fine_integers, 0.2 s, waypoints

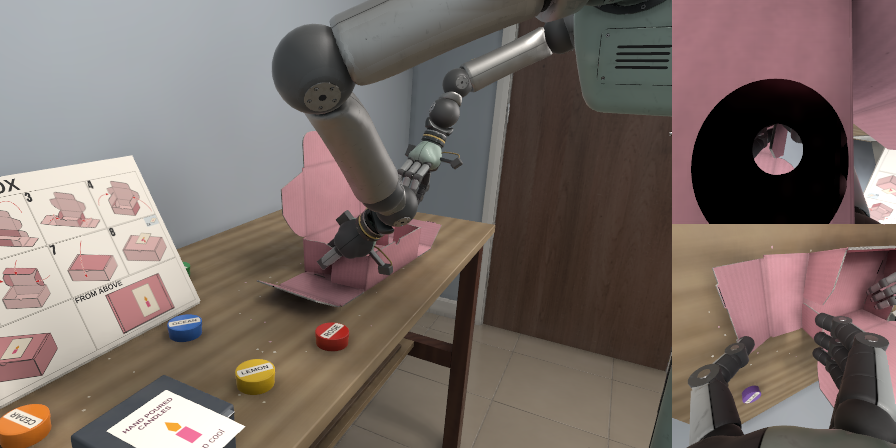R 544 -193 115, 10 44 -89, -11 90 43, 71, tips 0 -45 145, 23 43 147, 0 43 147, -23 43 147. L 550 135 35, 73 -5 -68, -5 99 -13, 0, tips 0 5 141, 23 -10 146, 0 -9 145, -23 -8 145. Base. Camera -56 865 423, 59 -75 -30, -78 -63 2
54440,-19291,11467,-1275,29366,6726,7052,0,-4481,14507,2303,4318,14704,0,4342,14682,-2303,4281,14684,54999,13450,3519,-1245,23239,-1244,0,0,522,14090,2303,-1009,14561,0,-885,14523,-2303,-770,14491,0,0,0

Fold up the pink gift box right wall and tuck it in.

54839,-23613,8944,-1095,28816,8933,7041,0,-4439,14506,2303,4347,14705,0,4447,14683,-2303,4245,14683,54913,13530,1812,-938,22745,-737,0,0,-1514,12839,2303,399,13912,0,236,13969,-2303,289,13969,-13,4,7
